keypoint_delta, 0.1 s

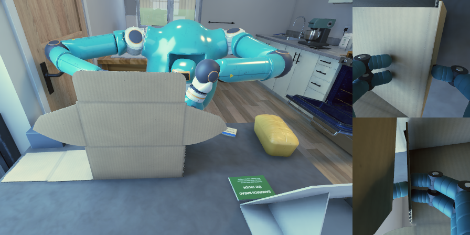R -245 403 469, -2 76 -65, 100 0 -3, 0, tips 0 -10 129, 12 5 130, -12 5 130. L 12 375 526, -36 93 -3, 93 36 9, 47, tips 0 33 129, 12 -31 131, -12 -31 130. Base. Camera 498, 2 50 86, 100 -4 0

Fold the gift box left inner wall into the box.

R501500500500499500500499500t500513491i500492496m500488492 L500501500497499500505503501t500499500i500500501m500500500 B500500500
